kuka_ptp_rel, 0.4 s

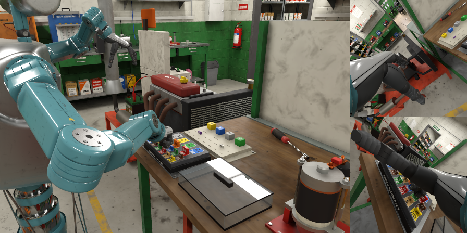R joints 27 75 -42 130 -135 34 -154, 431 -239 40, 19 14 -97, 80 56 24, 23, tips 122 2 32, 20 42 64, 5 38 65. L joints 98 47 -56 128 73 -109 71, 442 187 289, 0 0 -100, -100 0 0, 96, tips 15 12 123, 21 -106 124, 4 -106 125. Torso joints 287. Base. Camera 72 -958 480, 45 82 -36, 87 -49 -2

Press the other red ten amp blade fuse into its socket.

R: PTP_REL {A1 6.44, A2 -19.13, A3 -3.44, A4 0.25, A5 -9.88, A6 18.02, A7 3.23}
R: GRIP(22.6)
